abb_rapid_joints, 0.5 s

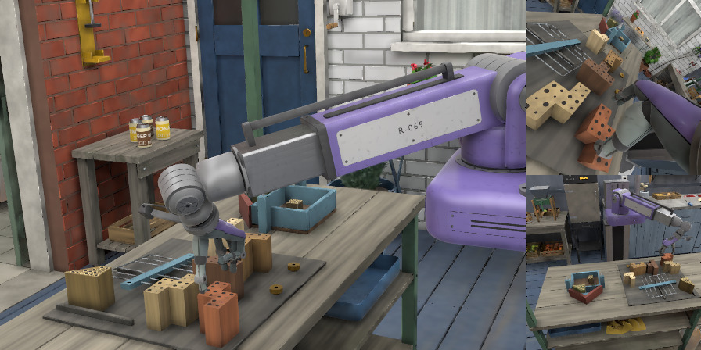R joints -39 79 111 -28 -104 130, 514 251 115, 0 -1 -100, -4 -100 1, 80, tips 15 0 122, 24 95 122, 6 94 123, -8 32 78, -19 32 71. Torso joints 710. Base. Camera -125 1373 674, 41 -87 -28, -91 -42 -5
MoveAbsJ [-38.7,78.8,111.1,-28.1,-103.6,130.4], vmax, fine, tool0;
g_MoveTo 79.7;
Set_thumb [14.9,-0.2,122.3];
Set_index [23.7,94.5,121.8];
Set_middle [5.9,94.4,123.4];
Set_ring [-8.3,31.8,78.3];
Set_little [-18.5,32.3,70.8];
Set_torso [710.0];
Set_base [0.0,0.0,0.0];

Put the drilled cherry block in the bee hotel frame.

MoveAbsJ [-38.3,75.7,120.5,-27.4,-100.4,132.1], vmax, fine, tool0;
Set_thumb [15.0,0.5,122.3];
Set_index [23.7,94.3,122.1];
Set_middle [5.9,94.6,123.4];
Set_ring [-8.2,31.7,78.1];
Set_little [-18.2,32.5,71.2];
